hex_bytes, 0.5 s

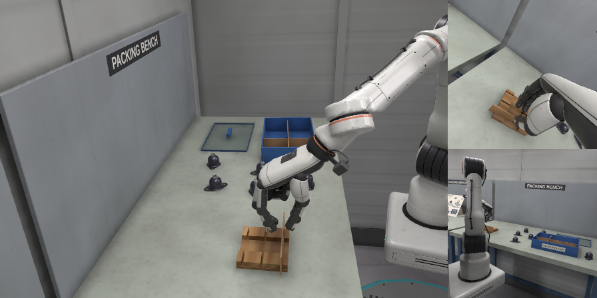R 103 554 781, 0 100 2, -97 0 23, 17, tips 21 47 177, 34 85 178, 9 85 178, -14 57 94, -30 56 84. Base. Camera 655, -2 42 91, 100 6 0

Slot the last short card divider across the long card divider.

8DD7EB84381080477DE0A800800800800800800800800800800800800800800800800800800
